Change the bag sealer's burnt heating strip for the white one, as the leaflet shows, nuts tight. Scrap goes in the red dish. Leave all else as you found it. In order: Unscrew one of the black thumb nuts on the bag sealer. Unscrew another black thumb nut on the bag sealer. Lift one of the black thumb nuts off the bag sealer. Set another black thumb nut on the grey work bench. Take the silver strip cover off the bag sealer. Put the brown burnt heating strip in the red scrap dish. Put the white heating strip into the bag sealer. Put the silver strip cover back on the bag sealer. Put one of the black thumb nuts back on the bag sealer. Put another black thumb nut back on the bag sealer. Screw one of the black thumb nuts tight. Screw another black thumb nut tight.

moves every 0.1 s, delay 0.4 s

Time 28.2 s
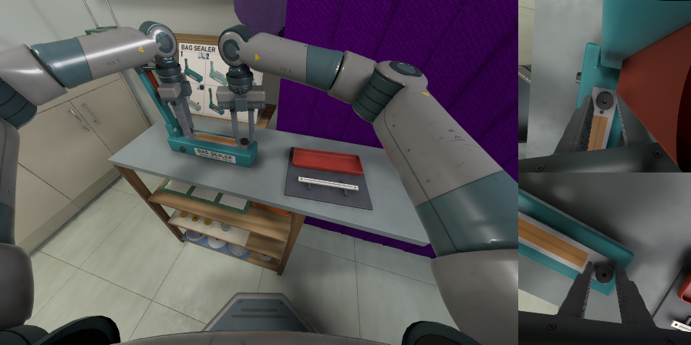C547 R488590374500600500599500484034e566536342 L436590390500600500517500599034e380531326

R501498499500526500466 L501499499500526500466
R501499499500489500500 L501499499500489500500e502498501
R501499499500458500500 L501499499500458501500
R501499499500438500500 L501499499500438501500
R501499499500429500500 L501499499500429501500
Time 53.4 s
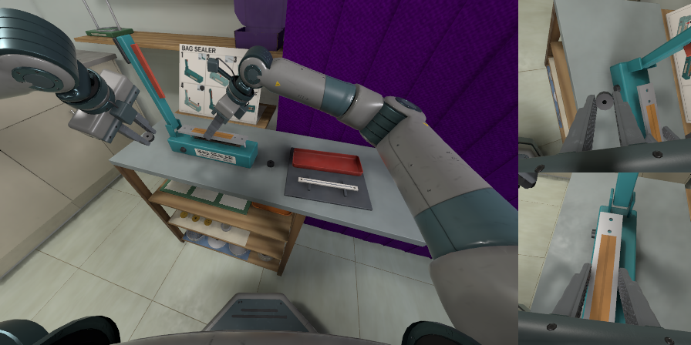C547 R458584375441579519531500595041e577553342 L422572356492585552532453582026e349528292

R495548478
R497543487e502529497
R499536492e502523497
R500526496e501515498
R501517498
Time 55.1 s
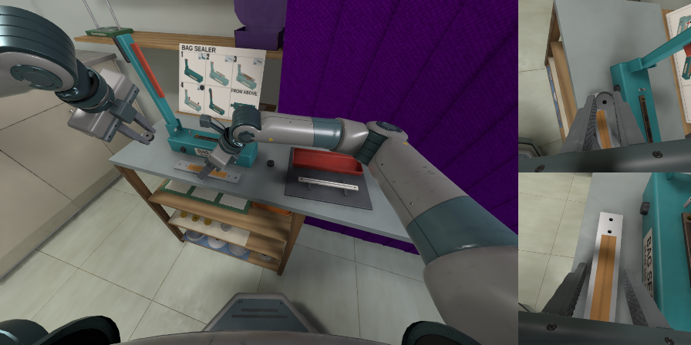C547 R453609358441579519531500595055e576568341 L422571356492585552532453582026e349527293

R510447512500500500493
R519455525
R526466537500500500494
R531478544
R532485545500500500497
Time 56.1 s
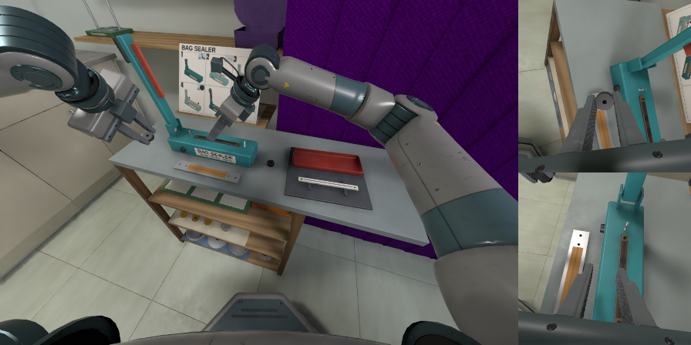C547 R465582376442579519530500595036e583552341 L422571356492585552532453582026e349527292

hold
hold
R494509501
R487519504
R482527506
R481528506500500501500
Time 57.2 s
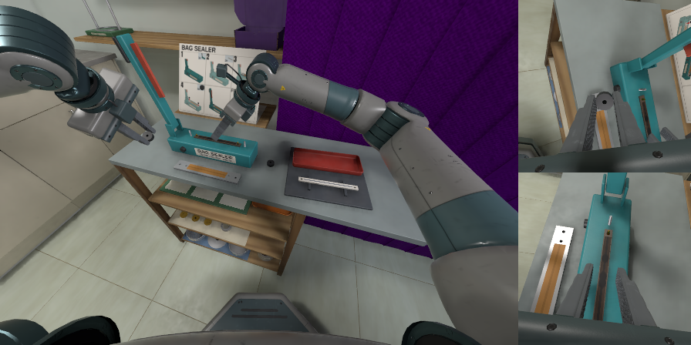C547 R462591382441579518530500595036e579558342 L422571356492585552532453582026e349527292

hold
R501499499501500500464
hold
hold
R501498499500500500500
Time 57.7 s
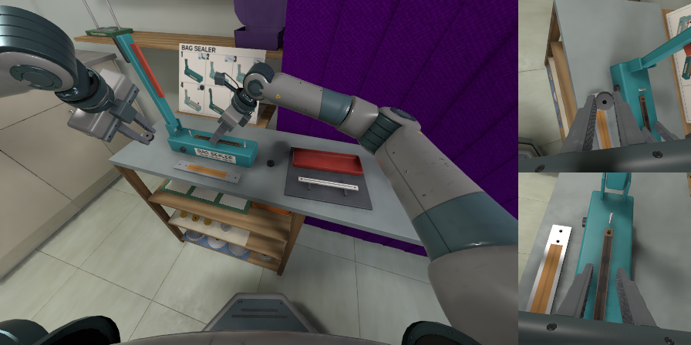C547 R460594383441579519531500595036e578560342 L422571356492585552532453582026e349527292

hold
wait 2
R501489499
R502480499
R507473498
R514474497
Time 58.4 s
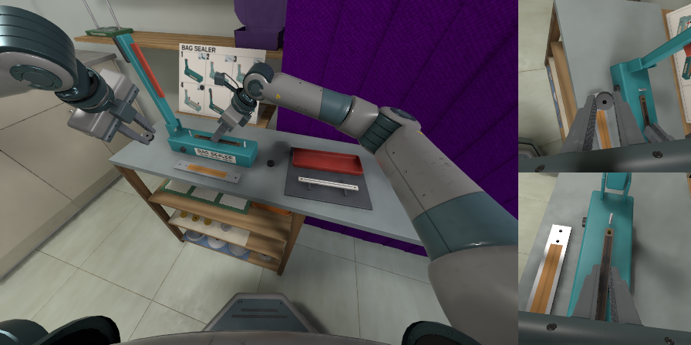C547 R460594383441579519531500595015e578560342 L422571356492585552532453582026e349527292

R526480495500499500500
R538487494
R551494492
R560497490500499500500e554503484
R566499489500498500500e558505480
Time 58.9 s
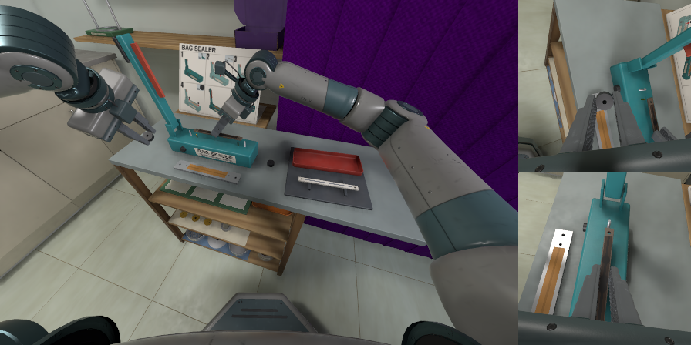C547 R464585383441579519530500595015e581555342 L422571356492585552532453582026e349527292

R568499488e558504477
R569500489499498500500
R569500489
R570502489499498500500
R570503488
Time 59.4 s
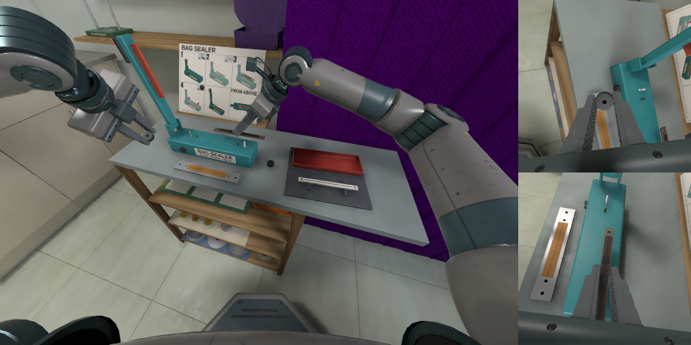C547 R487584379441578519529499596015e602556335 L422571356492585552532453582026e349528292

R570506488
R569508488500498499500
R568511489
R567512489500498500500
R567514490
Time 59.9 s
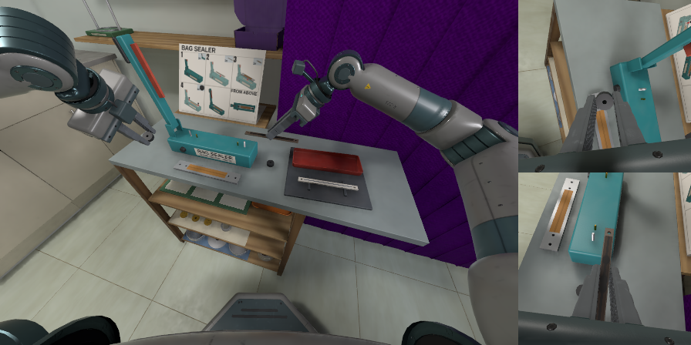C547 R514585375440578517527500596015e624559322 L422571356492585552532453582026e349528292

R567515489500499500500e538504456
R565515489
R561513490500499499500
R550511492
R538508494
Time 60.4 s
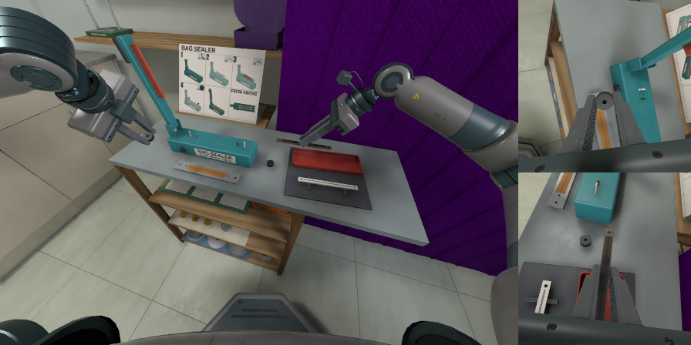C547 R541591371440578516525500597015e641563304 L422571356492585552532453582026e349528292

R522505496499499500500
R511502498
hold
hold
hold
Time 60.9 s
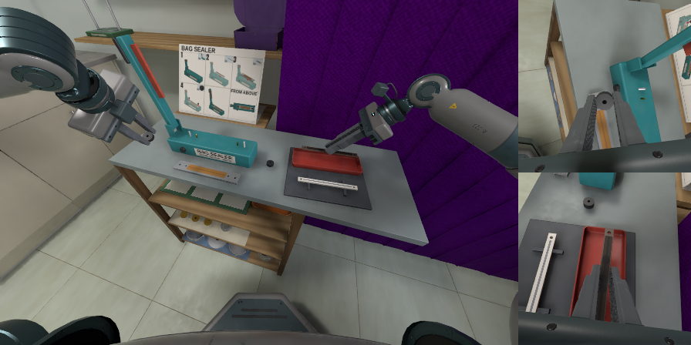C547 R560595368440578515524500597015e650563291 L422571356492585552532453582026e349528293

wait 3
R499499499
hold
hold
R496508498
R493517498
R490525497
R490527498501500500500
R492522498
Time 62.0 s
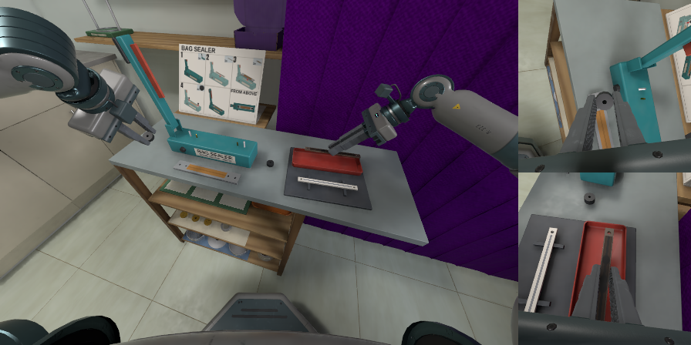C547 R561596368440578514524500597015e650563291 L422571356492585552532453582026e349528293

R495516498
R498508499
R500504499500500500513
R500501499
hold
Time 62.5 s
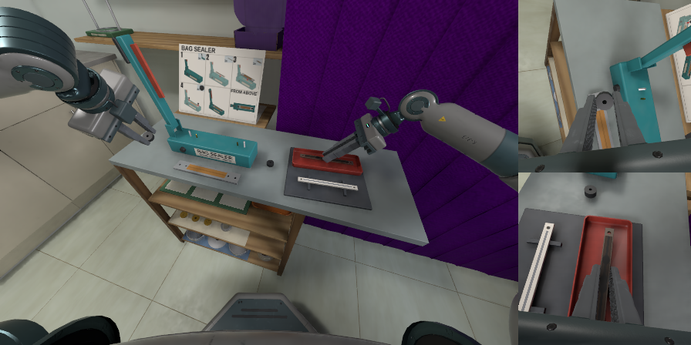C547 R558605367440578515524500597015e650568291 L422571356492585552532453582026e349528293

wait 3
R500490499
R500480497500500499503
R501472486
R503470473500499497505
R505475458499498496500
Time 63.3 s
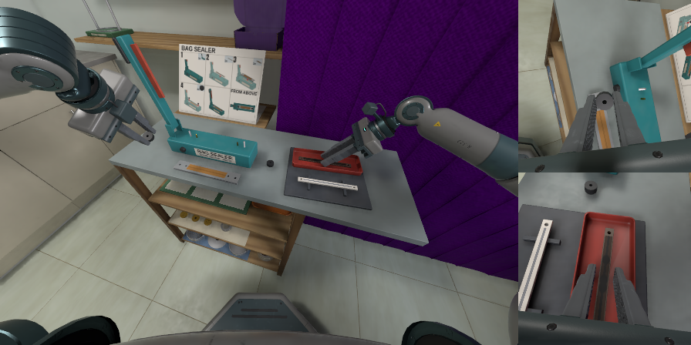C547 R557607367440578515524500597028e650568291 L422571356492585552532453582026e349528293

R506480449499498495500
R507485446498498495500e515483475
R507488447498498495503
R505491456498498496500
R504493467499498497500
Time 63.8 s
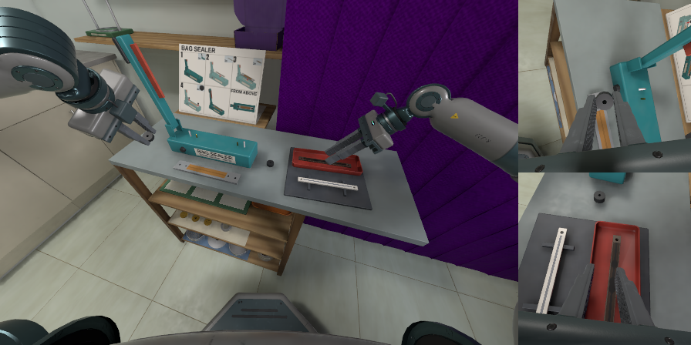C547 R558597358442580514523499597033e653563286 L422571356492585552532453582026e349528293

R502496480499499498500
hold
hold
hold
hold
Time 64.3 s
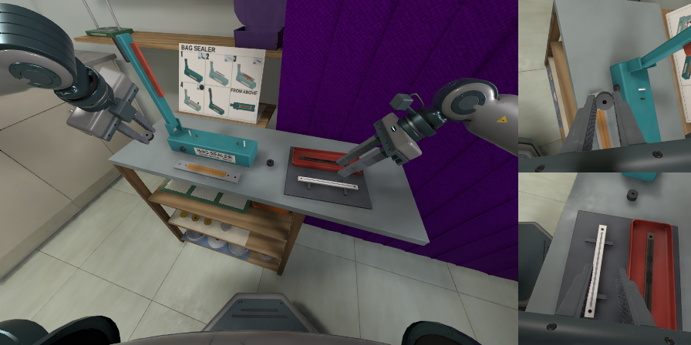C547 R560592341447584512521499598036e658557278 L422571356492585552532453582026e349527293

R494505500
R489512501
R483520502
R481524502500501500500
R482525502
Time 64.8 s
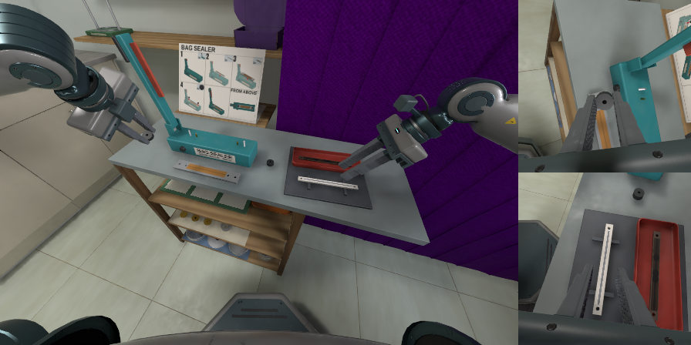C547 R560592340447584511521500598036e658557278 L422571356492585552532453582026e349527293

R484523502
R489518501
R493512500
R497507500
hold
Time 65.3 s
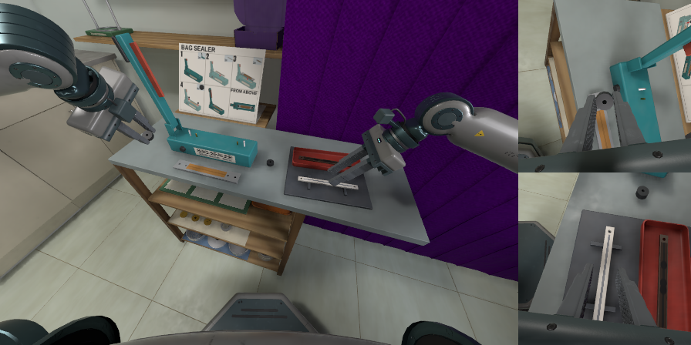C547 R554601341447584511521500598036e655561283 L422571356492585552532453582026e349527293

hold
hold
R500499499500500500464
hold
hold
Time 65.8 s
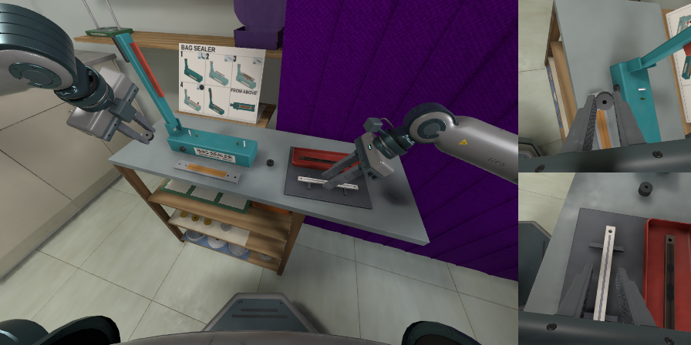C547 R552605341447584511521500598036e654563284 L422571356492585552532453582026e349527293

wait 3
R498488500
R493477502
R478470509
R461470516500501500500
R447473522e463492558
